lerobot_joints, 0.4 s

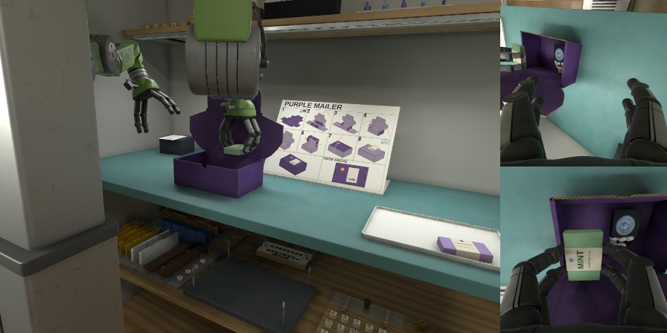R joints -28 7 66 32 49 -134 -12, 522 32 132, -1 -1 -100, 1 100 -1, 49, tips 19 -32 146, 18 32 146, -18 32 146, -18 -32 146. L joints 33 9 78 14 96 -158 -35, 504 347 190, -1 -50 -87, -17 86 -49, 126, tips 18 74 147, 18 -73 146, -18 -74 146, -18 74 146. Torso joints 792. Base. Camera -310 -454 320, 85 46 -25, 48 -88 3
{"right_j1.pos": -27.7, "right_j2.pos": 7.5, "right_j3.pos": 65.6, "right_j4.pos": 32.4, "right_j5.pos": 49.5, "right_j6.pos": -134.4, "right_j7.pos": -11.7, "right_grip.pos": 38, "right_thumb_x.pos": 18.6, "right_thumb_y.pos": -32.0, "right_thumb_z.pos": 146.3, "right_index_x.pos": 18.4, "right_index_y.pos": 32.5, "right_index_z.pos": 146.4, "right_middle_x.pos": -18.4, "right_middle_y.pos": 32.1, "right_middle_z.pos": 146.2, "right_ring_x.pos": -18.4, "right_ring_y.pos": -32.1, "right_ring_z.pos": 145.9, "left_j1.pos": 32.9, "left_j2.pos": 9.4, "left_j3.pos": 78.4, "left_j4.pos": 14.1, "left_j5.pos": 96.4, "left_j6.pos": -158.0, "left_j7.pos": -35.4, "left_grip.pos": 100, "left_thumb_x.pos": 18.1, "left_thumb_y.pos": 74.0, "left_thumb_z.pos": 146.6, "left_index_x.pos": 18.4, "left_index_y.pos": -73.5, "left_index_z.pos": 146.5, "left_middle_x.pos": -18.4, "left_middle_y.pos": -73.9, "left_middle_z.pos": 146.5, "left_ring_x.pos": -18.4, "left_ring_y.pos": 74.1, "left_ring_z.pos": 146.4, "t1.pos": 792.4, "forward.pos": 0.0, "left.pos": 0.0, "turn_left.pos": 0.0}

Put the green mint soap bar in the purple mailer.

{"right_j1.pos": -31.0, "right_j2.pos": 12.9, "right_j3.pos": 50.1, "right_j4.pos": 32.7, "right_j5.pos": 38.2, "right_j6.pos": -119.4, "right_j7.pos": -17.8, "right_grip.pos": 27, "right_thumb_x.pos": 18.6, "right_thumb_y.pos": -14.5, "right_thumb_z.pos": 141.7, "right_index_x.pos": 18.4, "right_index_y.pos": 6.8, "right_index_z.pos": 138.9, "right_middle_x.pos": -18.4, "right_middle_y.pos": 6.6, "right_middle_z.pos": 138.8, "right_ring_x.pos": -18.4, "right_ring_y.pos": -7.4, "right_ring_z.pos": 138.7, "left_j1.pos": 32.8, "left_j2.pos": 9.2, "left_j3.pos": 78.6, "left_j4.pos": 14.0, "left_j5.pos": 96.4, "left_j6.pos": -158.0, "left_j7.pos": -35.3, "left_grip.pos": 100, "left_thumb_x.pos": 18.1, "left_thumb_y.pos": 73.9, "left_thumb_z.pos": 146.6, "left_index_x.pos": 18.4, "left_index_y.pos": -73.4, "left_index_z.pos": 146.7, "left_middle_x.pos": -18.4, "left_middle_y.pos": -73.3, "left_middle_z.pos": 146.6, "left_ring_x.pos": -18.4, "left_ring_y.pos": 73.6, "left_ring_z.pos": 146.5, "t1.pos": 792.4, "forward.pos": 0.0, "left.pos": 0.0, "turn_left.pos": 0.0}
